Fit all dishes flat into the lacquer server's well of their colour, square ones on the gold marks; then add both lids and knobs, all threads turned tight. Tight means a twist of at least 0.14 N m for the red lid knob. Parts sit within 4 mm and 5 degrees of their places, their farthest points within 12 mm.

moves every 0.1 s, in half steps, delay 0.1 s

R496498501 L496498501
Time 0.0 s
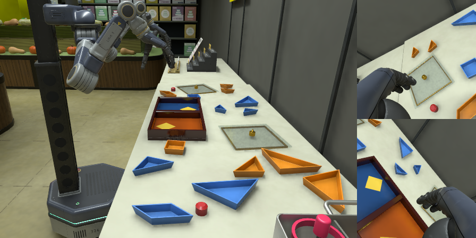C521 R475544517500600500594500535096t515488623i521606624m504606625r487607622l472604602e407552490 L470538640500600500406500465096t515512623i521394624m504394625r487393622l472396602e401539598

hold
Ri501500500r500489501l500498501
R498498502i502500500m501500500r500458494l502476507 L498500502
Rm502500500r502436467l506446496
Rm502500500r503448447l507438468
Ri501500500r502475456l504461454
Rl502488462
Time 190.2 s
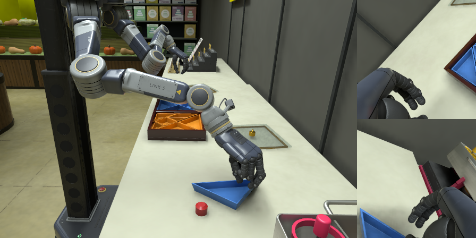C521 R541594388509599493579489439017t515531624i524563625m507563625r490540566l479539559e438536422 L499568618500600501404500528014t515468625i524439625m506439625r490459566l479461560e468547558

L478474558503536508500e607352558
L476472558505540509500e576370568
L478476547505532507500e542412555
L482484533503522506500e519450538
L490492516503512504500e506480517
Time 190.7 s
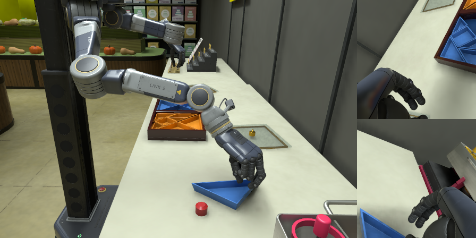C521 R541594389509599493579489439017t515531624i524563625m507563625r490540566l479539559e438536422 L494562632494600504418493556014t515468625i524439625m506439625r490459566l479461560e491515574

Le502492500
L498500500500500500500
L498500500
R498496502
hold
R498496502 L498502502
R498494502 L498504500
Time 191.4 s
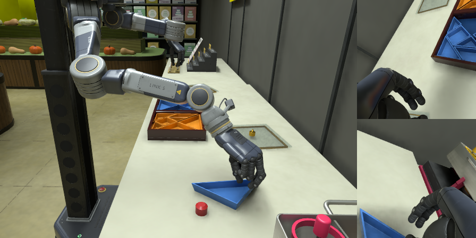C521 R541594388509599493579489439017t515531624i524563625m507563625r490540566l479539559e438536422 L493561633493600505420491559014t515468625i524439625m506439625r490459566l479461560e492512577

hold
L498500502
hold
hold
R496508501
R496522501
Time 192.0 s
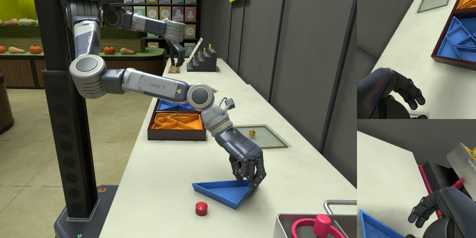C521 R541594388509599493579489439017t515531624i524563625m507563625r490540566l479539559e438536422 L493562633493600505420491559014t515468625i524439625m506439625r490459566l479461560e492513577

R498532500
R500532500
R498528502
R496522503500500500500
R498514502
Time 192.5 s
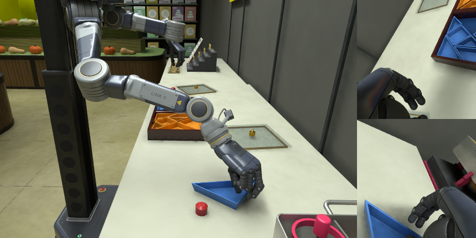C521 R541603388508599494579489439017t515531624i524563625m507563625r490540566l479539559e440539424 L493562633493600505420491559014t515468625i524439625m506439625r490459566l479461560e492513577

R498510500
hold
hold
hold
Rt500504500i500495500m500495500
hold
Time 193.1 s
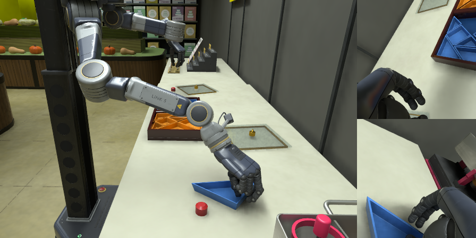C521 R541605388508599493579489439017t515531624i524563625m507563625r490540566l479539559e440539425 L493562633493600505420491559014t515468625i524439625m506439625r490459566l479461560e492513577

Rt500504500i500495500m500495500
R498498502t500504500i500495500m500495500
Ri500495500m500495500
Rt500504500i500495500m500495500
Rt500504500i500495500m500495500
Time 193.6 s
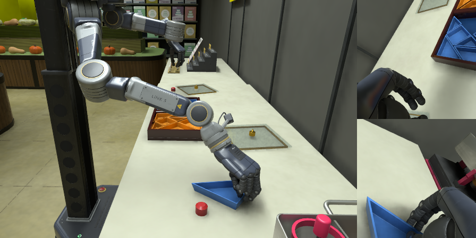C521 R541605388508599493579489439003t515537624i524555626m507555625r490540566l479539559e440539425 L493562633493600505420491559014t515468625i524439625m506439625r490459566l479461560e492513577

Rt500501500i500499500m500499500
Rt502517493i498492496m499493495r500500499l500500499
Rt504531484i496485492m498486491r500500497l500500497
Rt506539477i495480490m498481488l501500497
Rt505537478i495481490r500500497
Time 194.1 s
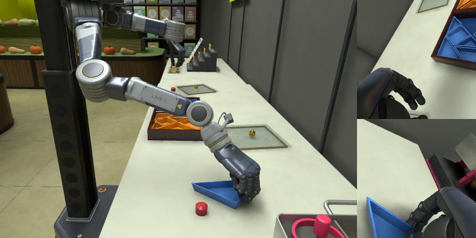C521 R541605388508599494579489439000t516540623i524552625m507553625r490540564l479539558e440539425 L493562633493600505420491559014t515468625i524439625m506439625r490459566l479461560e492513577

Ri494480489m498480488r500500497l501501497
Ri495479489
Rr500500497
Rr500500497l500500498
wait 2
Rr499501498l500501498
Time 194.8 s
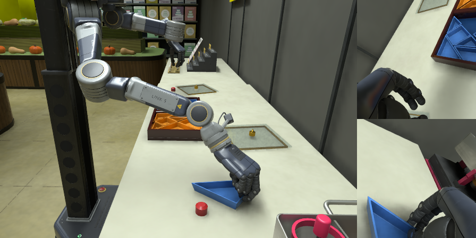C521 R541605388508599494579489439000t515541623i524552625m505552625r491540558l479540553e440539425 L493562633493600505420491559014t515468625i524439625m506439625r490459566l479461560e492513577

hold
R498484502
R496464503r500502499l500501499
R495442509500496500500e487480482
R493424519500490500500e481474476
R484422545500476502500e466478476
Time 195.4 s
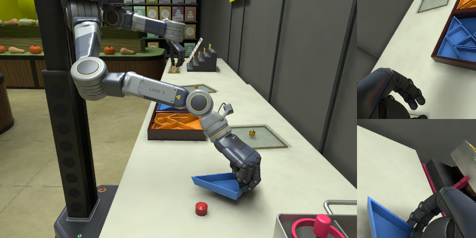C521 R541596389509599494580489441000t515541623i524552625m505552625r490542556l478542551e438537423 L493562633493600505420491559014t515468625i524439625m506439625r490459566l479461560e492513577

R472432577502460502500e453488480
R465450600503450504500e449494485
R463470612503444504500e456498490
R464486616503440504500e465500495
R464496616501438504500e473500498
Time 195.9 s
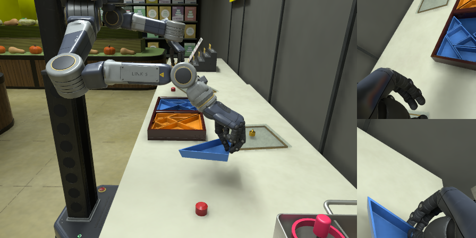C521 R533582414508600498597492479000t515541623i524552625m505552625r490542556l478542551e426534418 L493562633493600505420491559014t515468625i524439625m506439625r490459566l479461560e492513577

R464498616501438504500e482502499
R462500616503440504500e492502501
R462500616501440504500
R462500618500440502500
R464500618501440504500e522498501
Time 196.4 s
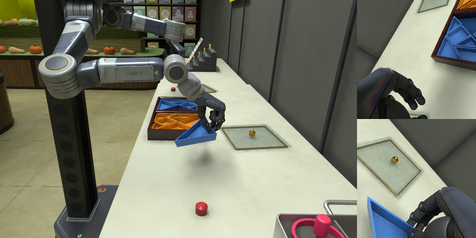C521 R523581445505600501593495536000t515541623i524552625m505552625r490542556l478542551e421535418 L493562633493600505420491559014t515468625i524439625m506439625r490459566l479461560e492512577

R464498616501440504500e534494499
R464498616498440502500e541496502
R462500616498440502500e549498507
R462498616498440502500e560498512
R463498614498440502500e569498517
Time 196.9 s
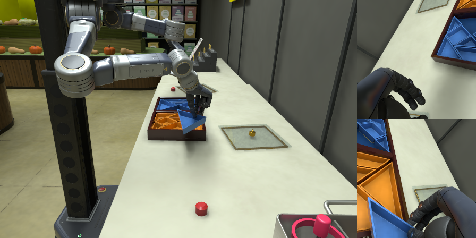C521 R513582478502600501558498582000t515541623i524552625m505552625r490542556l478542551e429534419 L493562633493600505420491559014t515468625i524439625m506439625r490459566l479461560e492513577

R463500614498440502500e576496524
R461500614498442502500e583494533
R461498614498442500500e587496542
R461498614498442500500e593496556
R461498614498442500500t505535479m499480487r500501500e594492568
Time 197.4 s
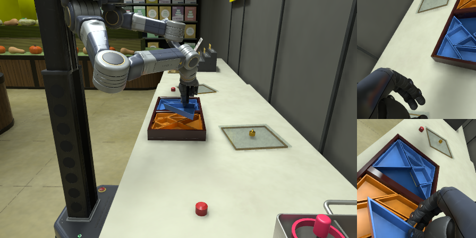C521 R503582510500600499504501600000t515541623i524552625m505552625r490542556l478542551e451533426 L493562633493600505420491559014t515468625i524439625m506439625r490459566l479461560e492513577

R463498614498442498500e592492582
R463498614498442498500e588490595
R461500614498442498500e582488608
R462500606498446498500e568488610
R466502592500452498500e551488604
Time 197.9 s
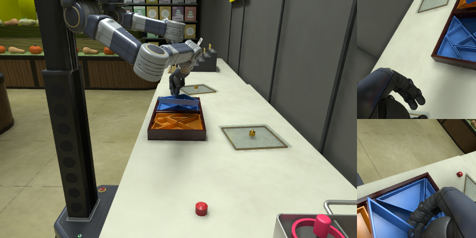C521 R494582542502600497449504586000t515541623i524552625m506552625r490543556l478542551e476530450 L493562633493600505420491559014t515468625i524439625m506439625r490459566l479461560e492513577

R475508566500464498500
R485516538500480500500
R492514517500490500500
R496506503
R498500498
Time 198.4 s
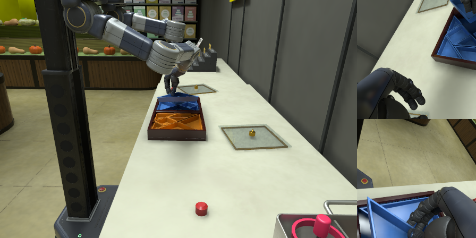C521 R489585555503600496430505571000t515541623i524552625m506552625r490543556l478542551e484529469 L493562633493600505420491559014t515468625i524439625m506439625r490459566l479461560e492513577

hold
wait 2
R498500498
R497502494
Rt504535480i494478488
hold
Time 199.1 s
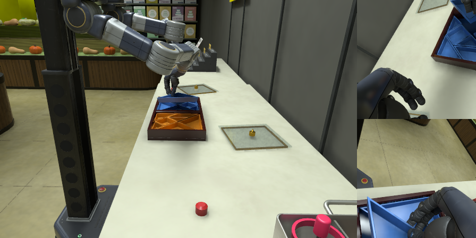C521 R489585555503600496430505572000t515541623i524552625m506552625r490543556l478542551e483529468 L493562633493600505420491559014t515468625i524439625m506439625r490459566l479461560e492513577

hold
R502502498507500505500
R504508497512500512500
R504516497510500515500
R504522497510500511500
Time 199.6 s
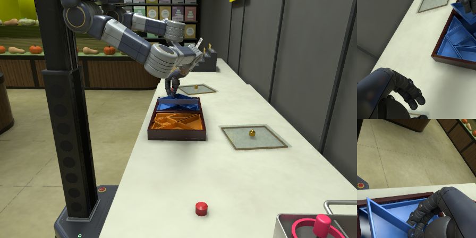C521 R490587554497600502430497571000t515541623i524552625m506552625r490543556l478542551e482532467 L493562633493600505420491559014t515468625i524439625m506439625r490459566l479461560e492513577

R500530498
R500534498502500502500
R498532498
R498526498e499504506
R498520498
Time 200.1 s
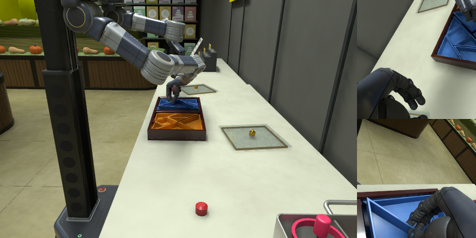C521 R490595554493600506430491571000t515541623i524552625m506552625r490543556l478542551e479537469 L493562633493600505420491559014t515468625i524439625m506439625r490459566l479461560e492513577

R498514498
R498508498
R500504498500500500500
hold
hold
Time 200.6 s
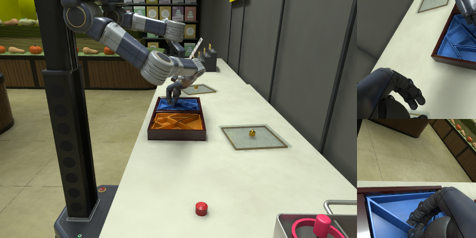C521 R490598554493600506430491571000t515541623i524552625m506552625r490543556l478542551e479538469 L493562633493600505420491559014t515468625i524439625m506439625r490459566l479461560e492512577

hold
Rt503527487i495483492m499484491
Rt501510497i498494498m500494498
Rt500499500i500501500m500501500
R498502498t500499500i500503500m500502500
Rt500498499i500504499m500504499
Rt500497499i500505500m500504500
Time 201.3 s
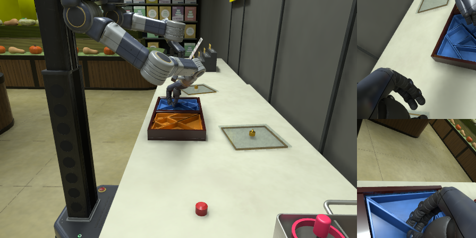C521 R490598554493600506430491571000t515538624i524553625m506554625r490543556l478542551e479538469 L493562633493600505420491559014t515468625i524439625m506439625r490459566l479461560e492512577

Rt500494500i500508500m500508500r500498503l500499504
Rt500495501i500508501m500509501r500497504l500499503
Ri500508501m501509501r500498506l501498506
Ri500502501l500500503
Ri500499500m500499500l500500503
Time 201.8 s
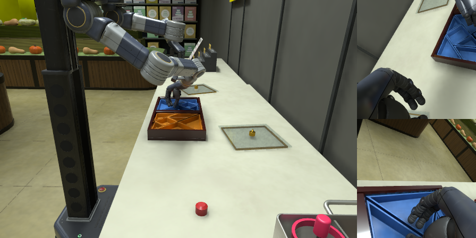C521 R490599554493600505430491571016t515532624i524563625m506563625r490540560l478540554e479538469 L493562633493600505420491559014t515468625i524439625m506439625r490459566l479461560e492513577

Rr500500502l500500502
Rm500497500r500500502
Rr500500502
Rr500500502l500500501
hold
R498496500
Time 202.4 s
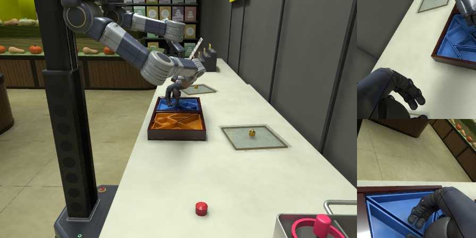C521 R490599554493600505430491571015t515532624i524562625m507561625r490540565l478540558e479538469 L493562633493600505420491559014t515468625i524439625m506439625r490459566l479461560e492512577

R498480500r500500501l501499501
R499464494500502500500
R510460468500512498500
R522466442498524498500e487490435
R535478416495538497500e472494415
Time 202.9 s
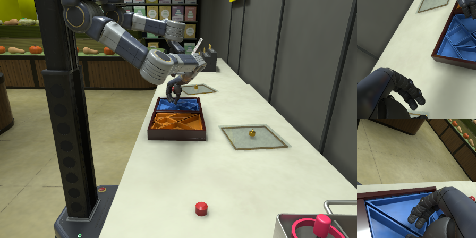C521 R492592550494600506435492576015t515532624i524562625m507561625r490540566l479539560e479537465 L493562633493600505420492559014t515468625i524439625m506439625r490459566l479461560e492512577

R540490399495546497500e456498405
R544498393495548497500e447502410
R544500395495548497500e445502423
R539502406494542497500e449500440
R535506420494536499500e458500457
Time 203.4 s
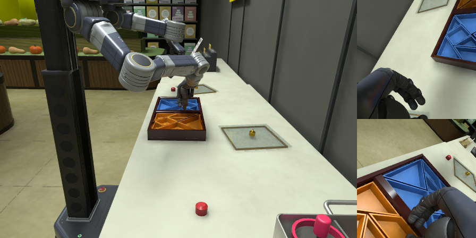C521 R504590522499600503473497596015t515532624i524562625m507561625r490540566l479539560e466536441 L493562633493600505420491559014t515468625i524439625m506439625r490459566l479461560e492513577

R524514444496526499500e470502474
R513520466498516498500e482504486
R504514485e494504497
hold
hold
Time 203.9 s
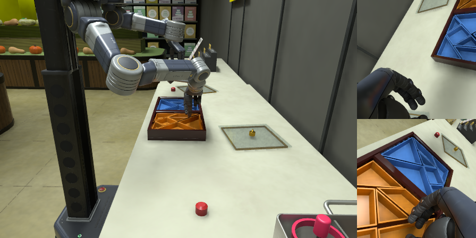C521 R509593511500600500490500600015t515532624i524562625m507561625r490540566l479539560e458537434 L493562633493600505420491559014t515468625i524439625m506439625r490459566l479461560e492513577

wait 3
Rt504502500i500504501m500501501
Rt527512497i502523502m500512504r500499505l500500501
Rt545530485i503554493m500544504r498507532l499500514
Rt546547469i502567479m499572490r493547553l492521540
Rt522555458i500554473m498572478r491592535l483564537
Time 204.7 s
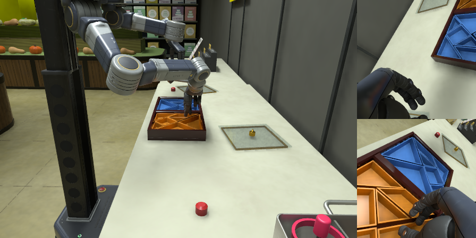C521 R509593511500600500490500600024t541542622i526586627m507576630r491539575l479538563e458537434 L493562633493600505420491559014t515468625i524439625m506439625r490459566l479461560e492513577

Rt497546462i500530478r491592504l479578513
Rt489526478i500513488m498518486r499557482l486561490
Rt492508494i499501499m499503497l496525487
Rt498493506i493478518m499478513r502496502l500505496
Rt494478513i490445529m499432515r503458516l503480511
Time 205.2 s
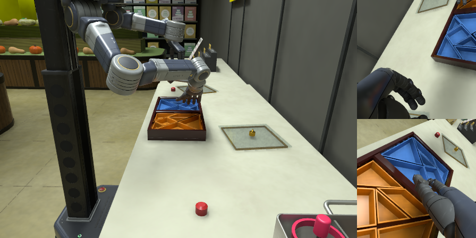C521 R509593511500600500490500600028t559601575i527642599m504648608r482638604l459618590e458537434 L493562633493600505420491559014t515468625i524439625m506439625r490459566l479461560e492513577

Rt483465512i492419522m501403483r506414498l512439508
Rt470456501i497430508m502423455r507414462l517424479
Rt472464493m502463456r505446451l513445460
Ri501487498l509479462
Rt492490497i500497499m501498493
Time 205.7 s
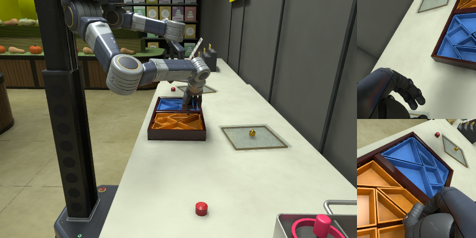C521 R509593511500600500490500600000t532556585i517554626m506545583r489542581l474541578e458537434 L493562633493600505420491559014t515468625i524439625m506439625r490459566l479461560e492513577

Rt497497499m501499495r500500494l501500495
R498506500t497497498i500496499r500500495l500500498
R498518500i500496499m500500498
R498526500
R498526498i500499500
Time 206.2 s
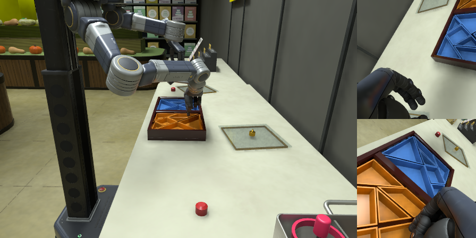C521 R509595511500600500490500600000t522545581i517549625m507543575r490540566l477539560e458538434 L493562633493600505420491559014t515468625i524439625m506439625r490459566l479461560e492513577

R496522501
R496516501
R496508501
R496502503
R495500505
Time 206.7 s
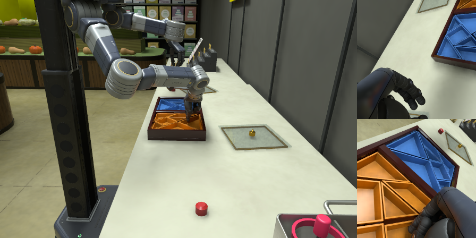C521 R509601511500600500490500600000t521544580i517547624m506543574r490540566l478538560e457540436 L493562633493600505420491559014t515468625i524439625m506439625r490459566l479461560e492513577

R493500505
R494498503
R494498503
hold
hold
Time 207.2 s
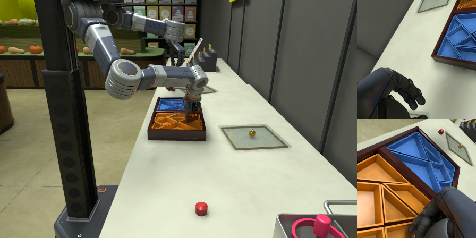C521 R508601512500600500490500600000t521544580i517547624m506543574r490540566l478538560e457541436 L493562633493600505420491559014t515468625i524439625m506439625r490459566l479461560e492513577

hold
R500498498
R502490498
R502480498
R500470498
R498460500e511478490
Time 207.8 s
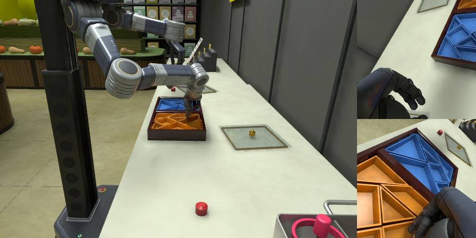C521 R508598512500600500490500600000t521544580i517547624m506543574r490540566l478538560e457540436 L493562633493600505420491559014t515468625i524439625m506439625r490459566l479461560e492513577

R498466500
R498484500
hold
hold
hold
Rt499500508i499510503m500500504
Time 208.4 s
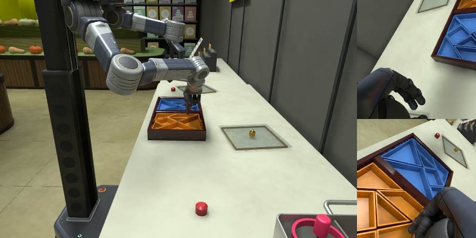C521 R508593512500600500490500600000t521544580i517547624m506543574r490540566l478538560e458537434 L493562633493600505420491559014t515468625i524439625m506439625r490459566l479461560e492513577

Rt498492529i499523505m499505523
Rt495468543i502542503m498528544l501500500
Rt495451535i506547498m499552544
Rt496452515m499553527
Rt499472501i505519496m503538508
